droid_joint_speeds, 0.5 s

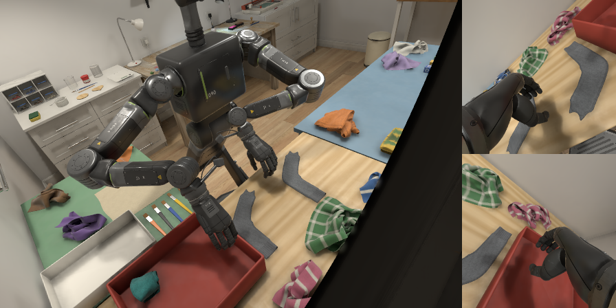R joints 32 73 -39 118 51 -67 44, 429 -356 955, -6 0 -100, 100 -5 -6, 41, tips 15 20 124, 21 76 125, 4 76 125, -13 77 122, -28 79 109. L joints 70 4 -102 118 30 -103 110, 311 -71 910, 3 1 -100, -100 5 -3, 44, tips 15 -17 124, 21 -76 125, 4 -77 126, -13 -77 122, -28 -79 109. Torso joints 357. Base. Camera 843 -561 1619, -63 44 -64, 68 72 -17

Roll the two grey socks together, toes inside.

[0.11, -0.62, -0.22, -0.07, -0.63, -0.25, 0.26, 0.54, 0.001, 0.000, -0.001, 0.000, 0.000, 0.001, 0.000, 0.001, 0.001, 0.000, 0.000, 0.000, 0.000, 0.000, 0.000, -0.32, -0.35, 0.08, -0.46, -0.21, -0.20, 0.07, 0.54, 0.000, 0.000, 0.000, 0.000, 0.000, 0.000, 0.000, 0.000, 0.000, 0.000, 0.000, 0.000, 0.000, 0.000, 0.000, -0.002, 0.000, 0.000, 0.000]
